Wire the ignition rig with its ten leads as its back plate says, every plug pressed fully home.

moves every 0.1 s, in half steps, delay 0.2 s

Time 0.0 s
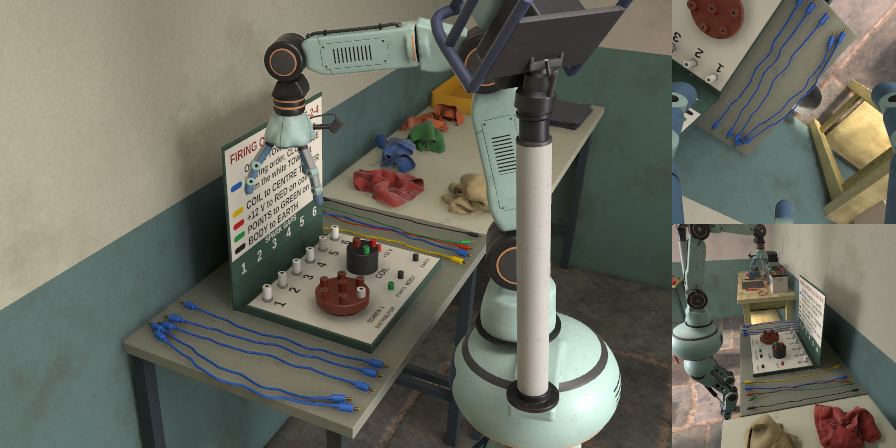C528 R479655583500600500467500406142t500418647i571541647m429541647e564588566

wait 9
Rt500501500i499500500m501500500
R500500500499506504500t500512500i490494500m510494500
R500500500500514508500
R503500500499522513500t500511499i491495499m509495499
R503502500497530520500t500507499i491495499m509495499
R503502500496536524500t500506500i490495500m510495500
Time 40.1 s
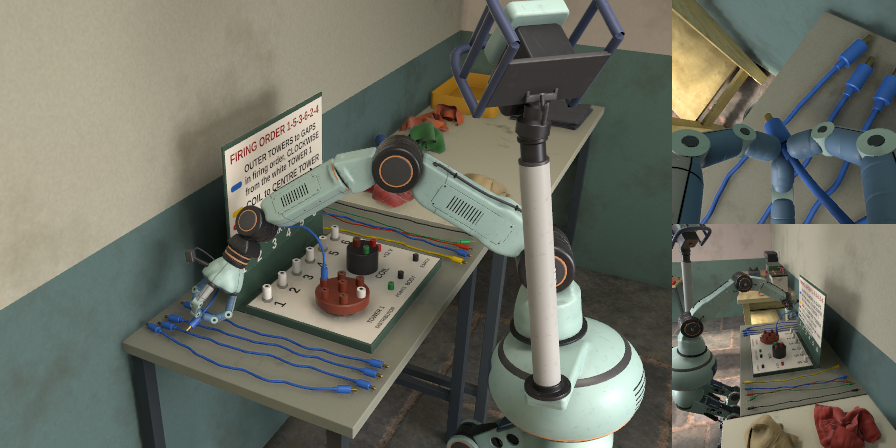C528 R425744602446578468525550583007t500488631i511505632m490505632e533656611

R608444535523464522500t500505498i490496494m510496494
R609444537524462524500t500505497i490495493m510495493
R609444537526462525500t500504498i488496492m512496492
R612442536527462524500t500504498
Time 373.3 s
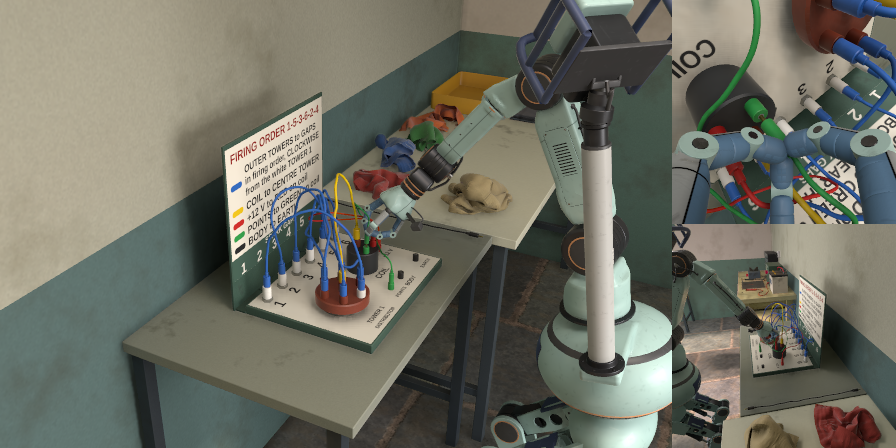C528 R521728668433574494426433493001t500494631i510503633m491503633e611619635

Rt500509493i482492485m518491484
R500506500
R500512500
R500514500m519491485
R500514500
R500516500
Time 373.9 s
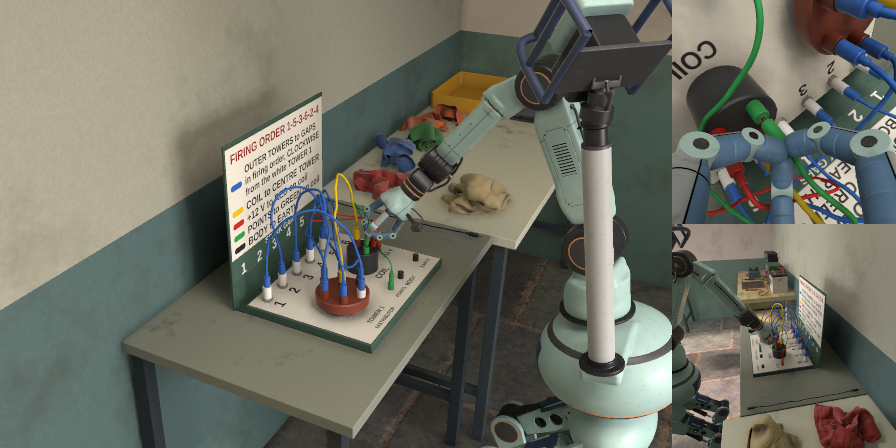C528 R521729668433574494426433493001t500494631i510503633m491503633e611620636

R500516500
R499518499
R500518500
hold
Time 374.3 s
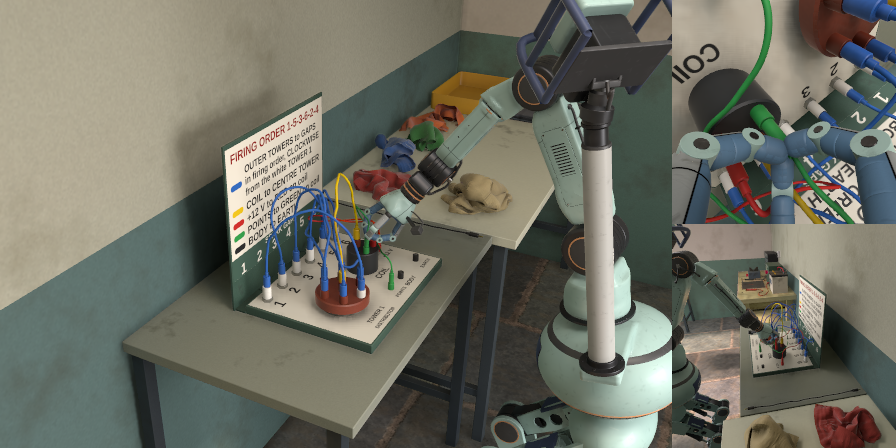C528 R521731669433574494426433493001t500495630i510503633m491504634e609620636

R499518499t500508494
hold
hold
R499506499
R499498499
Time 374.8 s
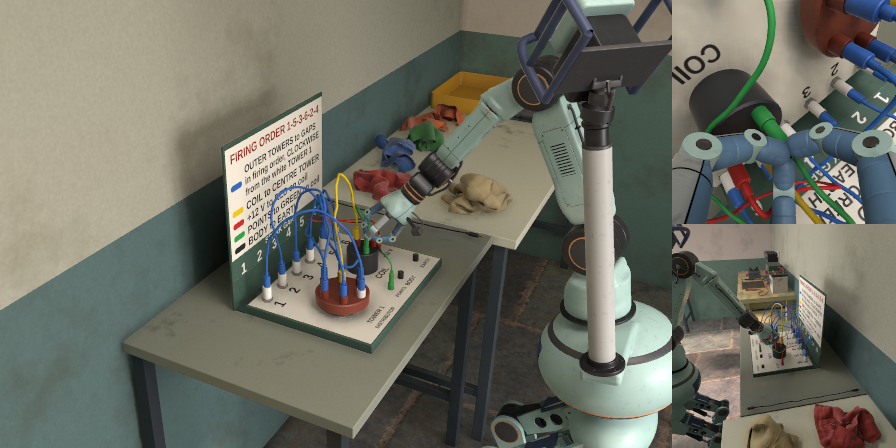C528 R521731669433574494427432493001t500496630i510505633m491505633e609620637

R499496499
R499498499500500500500m519490484
Rt500509493i481491484
hold
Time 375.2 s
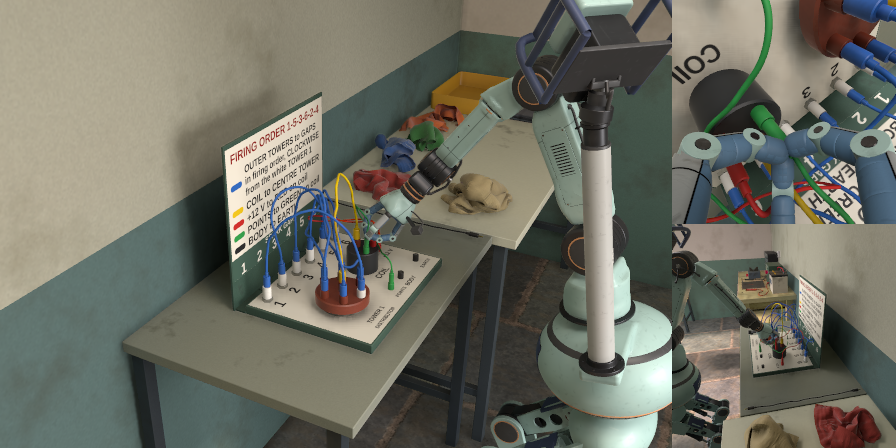C528 R521731669433574494426433493001t500495631i510504634m491504634e610620636

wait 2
Rt500504495i487494488m514493488
Rt500496499i497500495m503500495
Rt500490501i504504498m496504498
Rt500490502i505506499m494506499
Ri506506500m494506500
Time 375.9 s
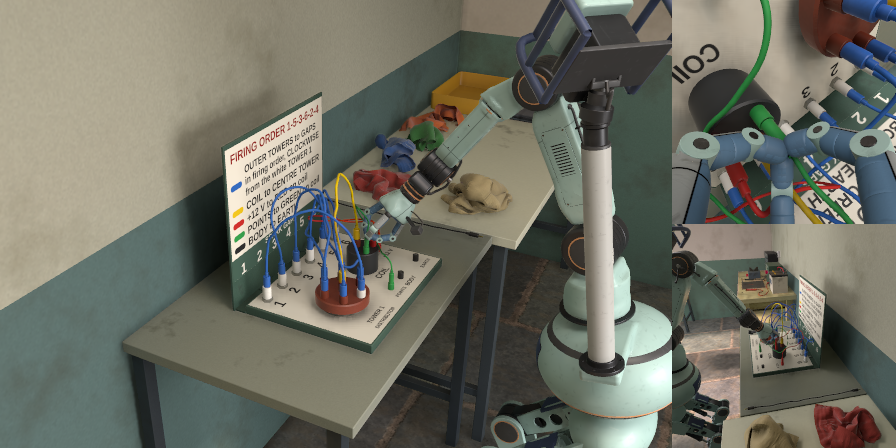C528 R521731668433574494426433493001t500494630i510503633m491503633e610620636

Ri503503501m495504501
Ri501501501
hold
hold
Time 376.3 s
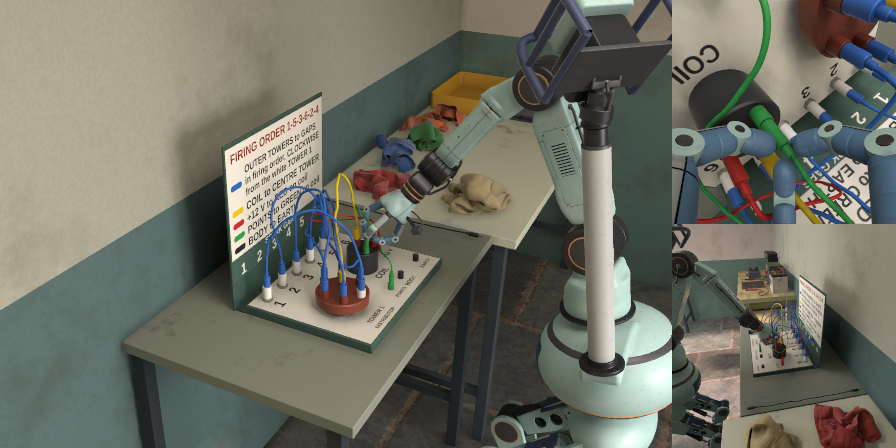C528 R521731668433574494426433493018t500484632i515509632m485509632e610620636

R513488501t500498500i501500500m497502501
R530472504m497501501
R552456509499500499500
R571450519496500493500m500499500
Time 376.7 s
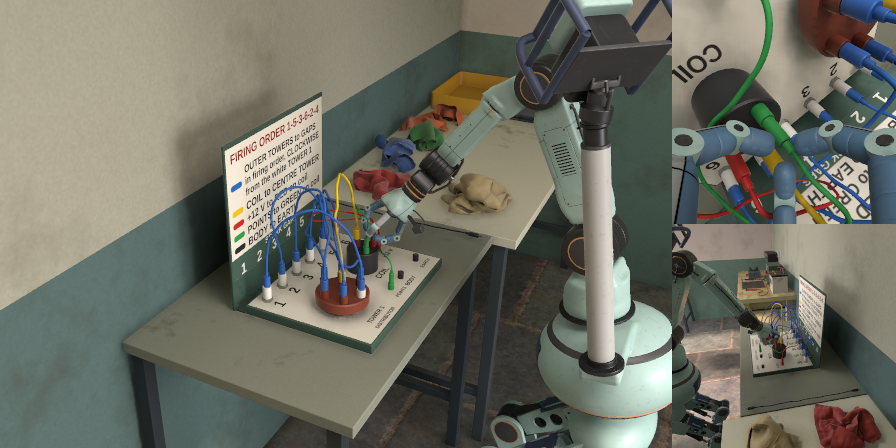C528 R523729669433574494426433493020t500483632i515509633m483510633e611620636

R580458536488502478500m502499500
R587472554480504461500
R589480572478506448500
R589486583478508442500
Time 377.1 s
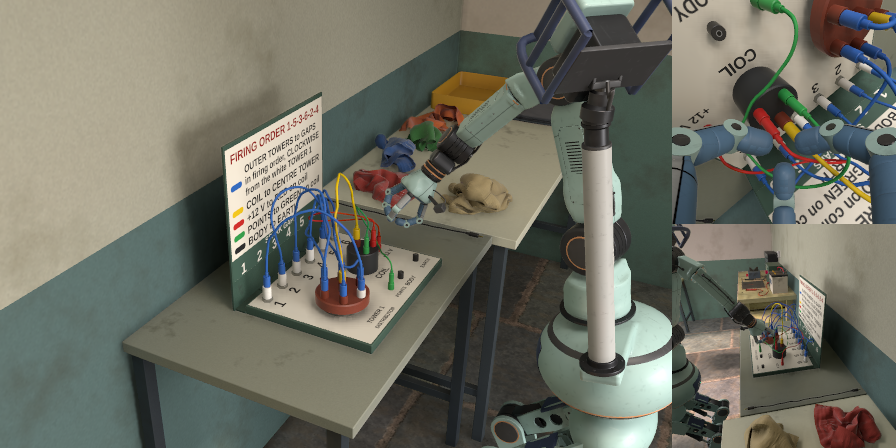C528 R538720674441580490419441497022t500482632i516509633m483510633e621615630

R588490591481510439500
R589494595483512437500
R586506592486512439500
R589516592492512439500
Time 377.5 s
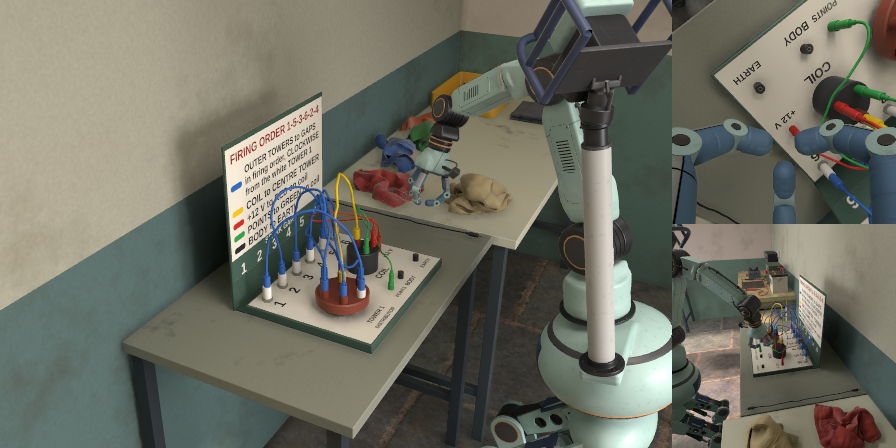C528 R558717691477595479403479509021t500482632i516509633m484510633e617618638

R583536586496512441500
R579556582499512441500
R570572577502510443500
R565582574506510445500
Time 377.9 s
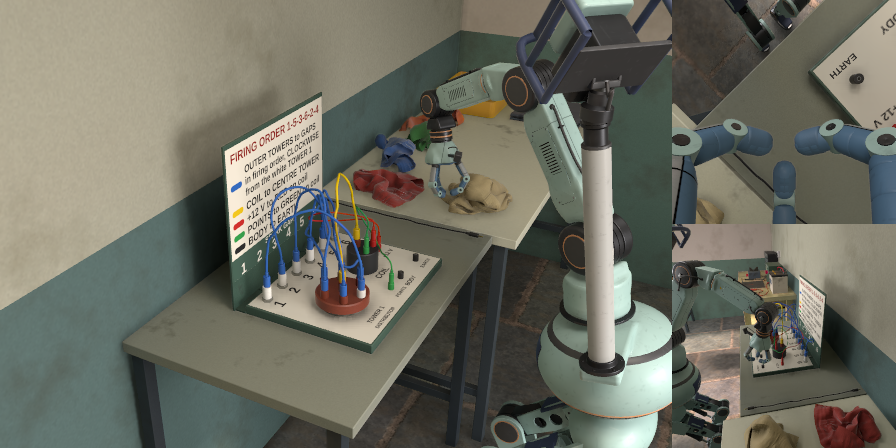C528 R578722710517595473404522519021t500482632i516509633m484510633e610628655

R562586568511508449500
R556586560511506457500
R543584547508504472500
R533582535507502484500
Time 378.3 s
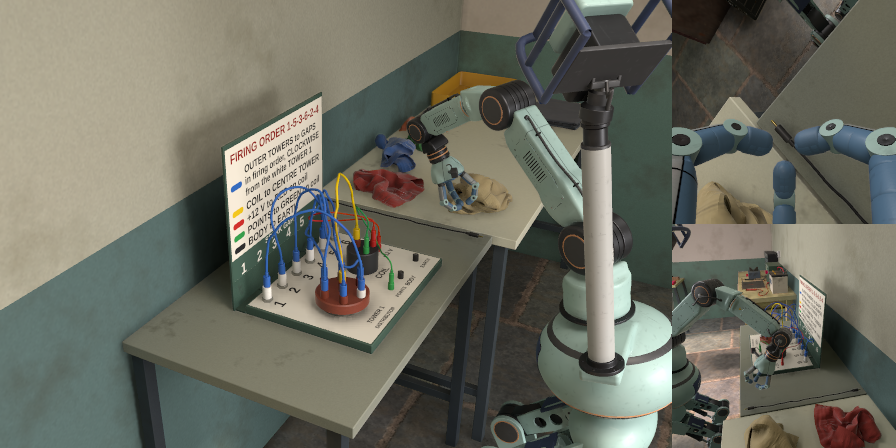C528 R593738725549583475421555527021t500482632i516509633m484510633e601645672

R519568521
R506550506
R500528500
hold
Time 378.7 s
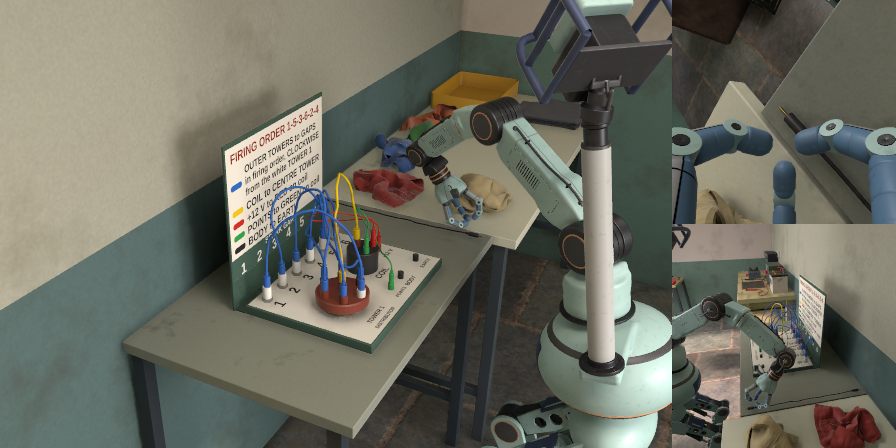C528 R599754732557579476427562530021t500482632i516509633m484510633e598658681

R500502500
hold
R500502500
R503512500
R508524500
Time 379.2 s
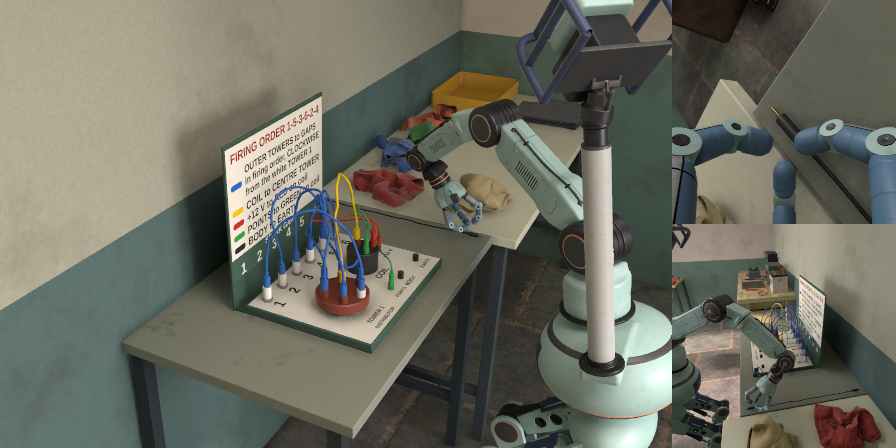C528 R599756731557579477427561530021t500482632i516509633m484510633e598659681

R507530501500502500500
R503530500
R500520500
Rm500501500
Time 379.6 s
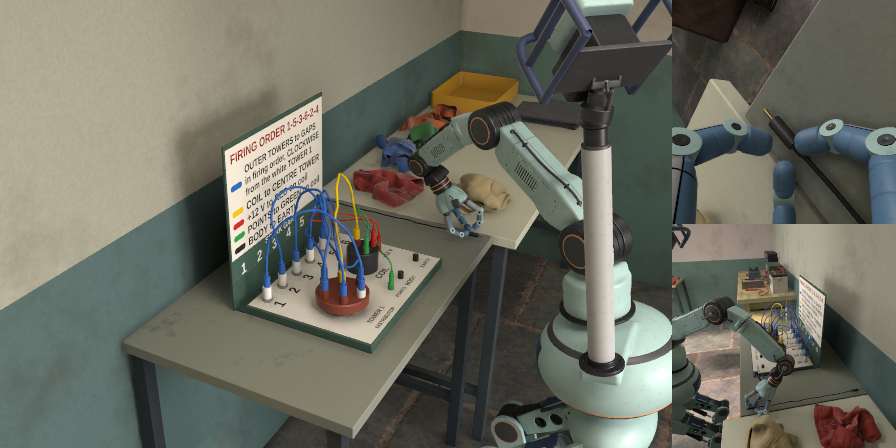C528 R601761732557579476427562531021t500482632i516509633m484510633e598661683

Ri501503500
Ri501504501m500503501
Rt500503500i497502501m503501501
R503506497t500505500i496501501m504500501
R503504497i496500501
Rt500504500i496500501m505499500
